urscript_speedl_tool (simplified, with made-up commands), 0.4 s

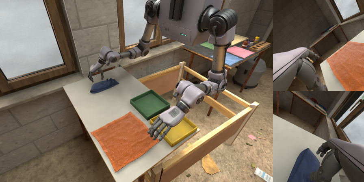R -304 676 982, 3 100 -1, -95 2 -32, 58, tips 15 10 125, 24 83 126, 5 83 125, -14 84 122, -36 84 110. L 109 600 449, -27 95 -16, 81 32 50, 96, tips 15 12 123, 26 -105 124, 5 -106 125, -16 -106 122, -40 -102 103. Base. Camera 759, 0 63 78, 100 0 0

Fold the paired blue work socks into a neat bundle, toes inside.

right: speedl(in_tool([0.024, 0.107, 0.056, 0.17, -0.01, 0.10]), a=5)
right: rq_move(100)
right: set_thumb([0.000, 0.000, 0.000])
right: set_index([0.000, 0.000, 0.000])
right: set_middle([0.000, 0.000, 0.000])
right: set_ring([0.000, 0.000, 0.000])
right: set_little([0.000, 0.000, 0.000])
left: speedl(in_tool([0.000, 0.000, 0.000, 0.00, 0.00, 0.00]), a=5)
left: rq_move(0)
left: set_thumb([0.000, 0.000, 0.000])
left: set_index([0.000, 0.000, 0.000])
left: set_middle([0.000, 0.000, 0.000])
left: set_ring([0.000, 0.000, 0.000])
left: set_little([0.000, 0.000, 0.000])
set_base([0.000, 0.000, 0.000])
